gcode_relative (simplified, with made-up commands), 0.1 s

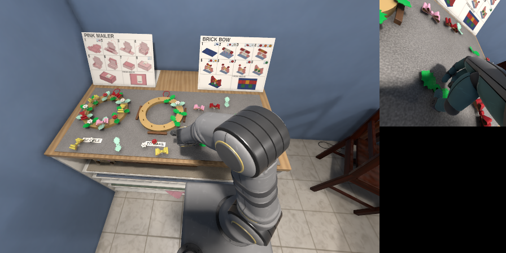R 379 140 867, 0 0 -100, 80 -60 0, 9, tips 14 24 91, 14 55 91, 5 37 62. Base. Camera 12 164 1502, 58 3 -81, 6 -100 0

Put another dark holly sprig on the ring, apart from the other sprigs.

G91 G1 X0.0 Y0.3 Z-1.7 A0.0 B0.0 C0.0 S9.1
